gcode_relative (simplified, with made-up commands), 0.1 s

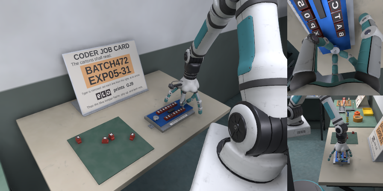R 308 -421 33, 0 0 -100, -6 -100 0, 24, tips 0 -20 132, 89 -29 145, 12 16 132, -12 16 132, -89 -29 145. Camera 174 427 604, 33 -77 -55, -90 -43 6

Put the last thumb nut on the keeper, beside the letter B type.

G91 G1 X0.0 Y0.0 Z0.0 A0.0 B0.0 C0.0 S29.0
